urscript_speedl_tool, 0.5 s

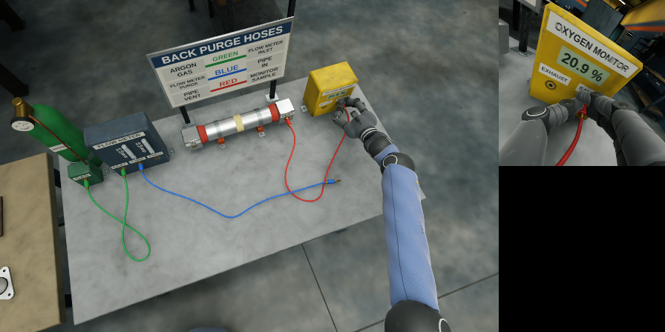R 347 920 631, -24 39 89, 81 -42 40, 0, tips 0 -8 174, 15 0 174, -15 16 178. Base. Camera 992, -1 92 38, 100 1 0

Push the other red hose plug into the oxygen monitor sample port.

speedl(in_tool([-0.008, -0.001, -0.011, 0.00, 0.00, 0.00]), a=5)
rq_move(255)
set_thumb([0.000, -0.059, 0.030])
set_index([0.000, 0.032, 0.016])
set_middle([0.000, 0.058, 0.024])
set_base([0.000, 0.000, 0.002])
